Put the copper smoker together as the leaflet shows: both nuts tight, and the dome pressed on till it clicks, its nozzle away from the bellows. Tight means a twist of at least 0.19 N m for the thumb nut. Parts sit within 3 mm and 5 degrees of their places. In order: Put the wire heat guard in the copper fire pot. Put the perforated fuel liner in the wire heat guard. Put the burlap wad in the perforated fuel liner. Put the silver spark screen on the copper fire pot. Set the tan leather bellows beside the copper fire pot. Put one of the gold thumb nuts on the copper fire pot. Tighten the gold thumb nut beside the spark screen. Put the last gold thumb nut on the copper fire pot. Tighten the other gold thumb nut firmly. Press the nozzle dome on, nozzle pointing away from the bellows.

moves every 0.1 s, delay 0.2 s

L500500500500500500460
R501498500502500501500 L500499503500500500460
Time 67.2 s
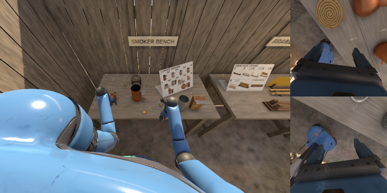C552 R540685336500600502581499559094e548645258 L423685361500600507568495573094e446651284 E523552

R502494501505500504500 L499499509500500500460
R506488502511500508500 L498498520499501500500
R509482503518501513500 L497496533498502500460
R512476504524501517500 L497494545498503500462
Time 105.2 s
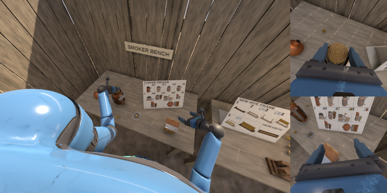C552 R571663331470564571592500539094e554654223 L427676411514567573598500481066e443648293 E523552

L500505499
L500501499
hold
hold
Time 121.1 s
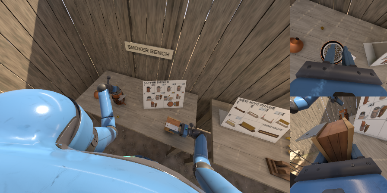C553 R554694324410512542543509590058e567650241 L436669403517574565596501473026e446649290 E523552

R514442482501503501500 L549497462496518501500
R512441483501503501500 L550497462496518501500
R508447487500503501500 L550497462496518500500
R504456491500503501500 L550498462497518499500
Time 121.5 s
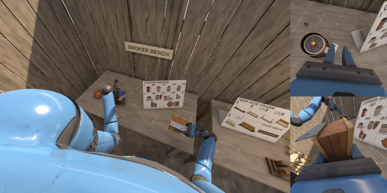C552 R558673318412511546547509588058e559653229 L454668389529577557588501453026e450652281 E523552

R502471494501502501500 L550498462498518499500
R501485495501501501500 L549497461498519498500
R501499497 L550496461499519497500
R500507499500501500500 L550496461500518497500
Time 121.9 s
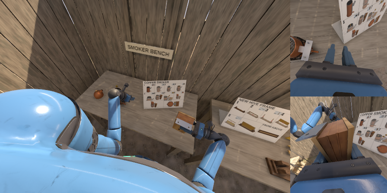C552 R560656314414511549550509586058e557653226 L476667372543579544572499431026e453653272 E523552

R500507499 L550496461501518496500
L550496461501518495500
R500500500 L550496462501518495500
L550496462502518494500
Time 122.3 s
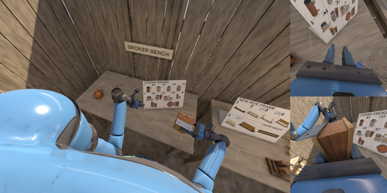C552 R560658313414511550551509586058e556653225 L498666355557577531551497414026e453654264 E523552

L549495462503517493500
L548495463504516493500
L542496466503514494500
L534496473503511494500
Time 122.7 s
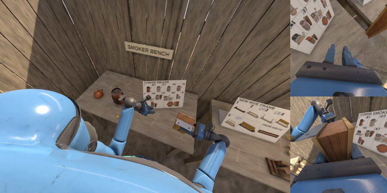C552 R560658313414511550551509586058e557653225 L519664338569571517527497404026e451654259 E523552

L524497482502508495500
L514499489501505497500
L507499495
hold
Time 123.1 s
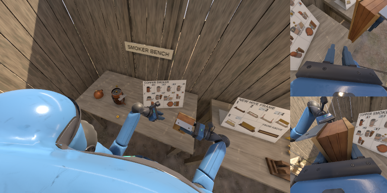C552 R560658313414511550551509586058e557653225 L532663327575565509512500401026e450654258 E523552

hold
hold
hold
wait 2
L500500501
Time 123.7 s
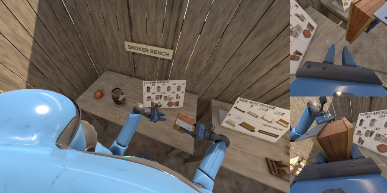C552 R560658313414511550551509586058e557653225 L534662327576564509511500401026e450654258 E523552

hold
hold
L499500499
B500501501
B501503502
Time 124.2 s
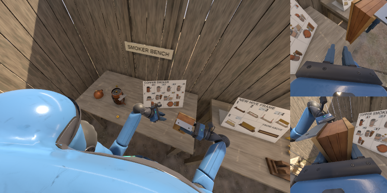C552 R560658313414511550551509586058e557653225 L533663327576565509511500401026e450654258 E523552

B502508504
B503514506
B504520509
L497500502 B505525512
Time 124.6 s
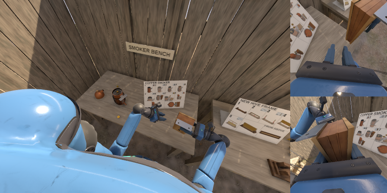C552 R560659313414511550551509586058e555653226 L533663327576565509511500401026e449654259 E523552

B506530515
B507536518
B508541520
B509545522
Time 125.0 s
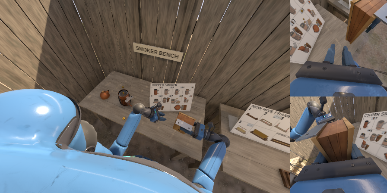C552 R560659313414511550551509586058e556653225 L533663327576565509511500401026e450654258 E523552

B510549524
B510553526
B510557528
B511561530
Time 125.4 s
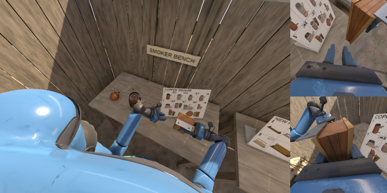C552 R560659313414511550551509586058e556653225 L533663327576565509511500401026e450654258 E523552

B512564531
B512566532
B512567534
B513569535
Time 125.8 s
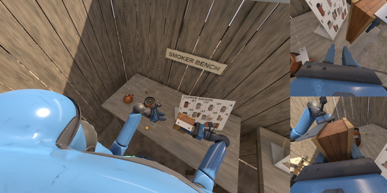C552 R560659313414511550551509586058e556653225 L533663327576565509511500401026e450654258 E523552

B513570534
B513572534
B513572535
B513571536
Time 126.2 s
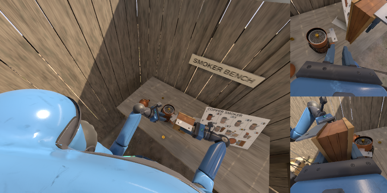C553 R560659313414511550551509586058e556653225 L533663327576565509511500401026e450654258 E523552

B513570535
B513570534
B513568533
B512565532
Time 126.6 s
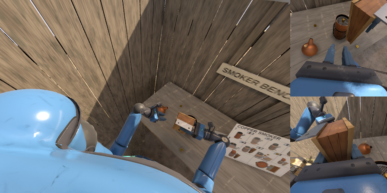C553 R560659313414511550551509586058e557653225 L533663327576564509511500401026e450654258 E523552

B512563531
B511560530
B511556528
B510553526
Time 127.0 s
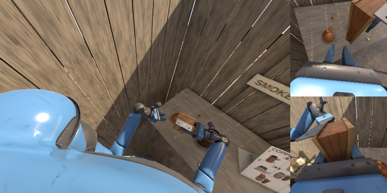C553 R561658313414511550551509586058e557653225 L534663327576564508511500401026e451654257 E523552

B509549524
B508544522
B508540519
B508535517
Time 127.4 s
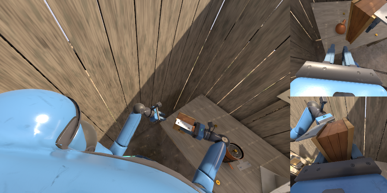C553 R561658313414511550551509586058e557653224 L534663327576564508511500401026e451654257 E523552

B506529515
B505524512
B504519509
B503513506
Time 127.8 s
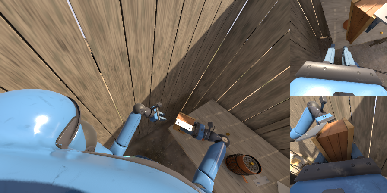C553 R561658313414511550551509586058e557653224 L534663327576564508511500401026e451654257 E523552

B501507504
hold
hold
hold
